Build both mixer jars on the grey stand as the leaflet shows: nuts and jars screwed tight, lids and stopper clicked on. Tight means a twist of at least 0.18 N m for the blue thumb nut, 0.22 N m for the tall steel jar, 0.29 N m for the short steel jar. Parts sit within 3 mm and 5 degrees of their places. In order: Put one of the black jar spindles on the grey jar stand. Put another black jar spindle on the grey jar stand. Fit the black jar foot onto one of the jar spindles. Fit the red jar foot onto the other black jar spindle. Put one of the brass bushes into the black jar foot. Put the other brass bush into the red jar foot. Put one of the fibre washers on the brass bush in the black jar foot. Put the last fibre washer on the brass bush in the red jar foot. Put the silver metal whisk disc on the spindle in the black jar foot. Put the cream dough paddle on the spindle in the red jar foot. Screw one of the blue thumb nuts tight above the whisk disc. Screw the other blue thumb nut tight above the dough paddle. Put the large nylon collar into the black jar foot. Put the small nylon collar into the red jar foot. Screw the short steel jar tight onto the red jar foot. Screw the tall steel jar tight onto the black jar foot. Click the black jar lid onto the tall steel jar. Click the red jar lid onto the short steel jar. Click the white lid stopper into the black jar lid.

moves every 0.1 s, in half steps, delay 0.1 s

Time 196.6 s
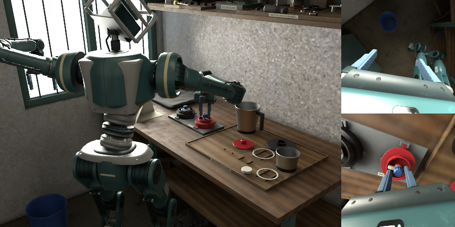C522 R543675677501600499598499479033e567617607 L339623654500600500600500495110e322559582

R500500500502390501500
R500500500500390500500
R500500500500390500500
R500500500500390500500
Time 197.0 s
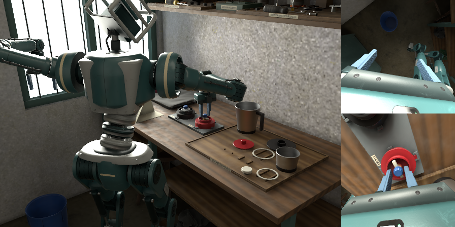C522 R543675677501600499582500557033e568615607 L339623654500600500600500495110e322559582

R500500500502390501500
R500500500502390501500
R500500500500390500500
R500500500500390500500
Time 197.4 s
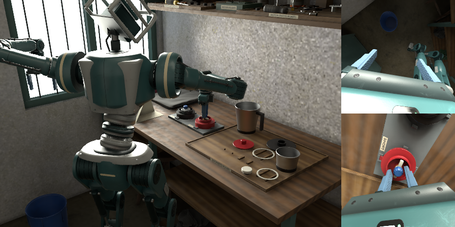C522 R543675677500600500514500599033e569613607 L339623654500600500600500495110e322559582

R500500500500390500500
R501500498500390500500
R500500500500390500500
R500500500500390500500
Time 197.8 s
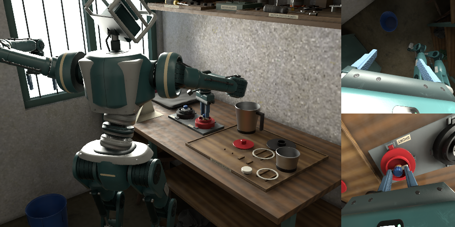C522 R543675677501600499437501578033e569611608 L339623654500600500600500495110e322559582

R500498500502388501500
R500500500502388501500
R500500500500398500500
R500500500500436500500
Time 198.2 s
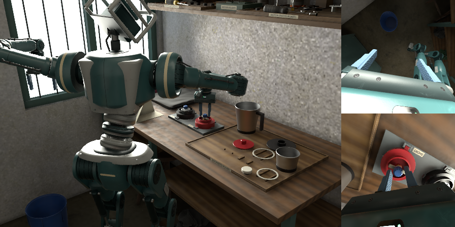C522 R543675677500600500400500506033e570609608 L339623654500600500600500495110e322559582

R500500500500476500500
R500500500
hold
hold
hold
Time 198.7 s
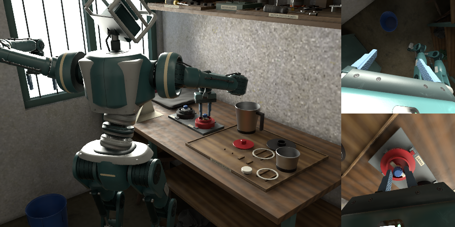C522 R543675677500600500401500487033e570609608 L339623654500600500600500495110e322559582

R500500500500544500483
R500500500500588500500
R500500500500606500500
R500500500500606500500
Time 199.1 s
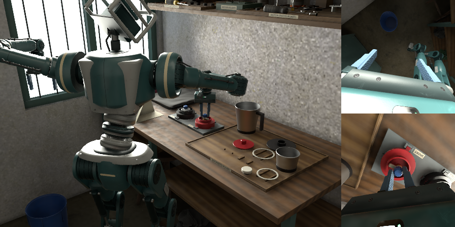C522 R543675677500600500407500538025e569610607 L339623654500600500600500495110e322559582

R500500500500606500500
R500500500498606499500
R500500500499608502500
R500502500500606500500
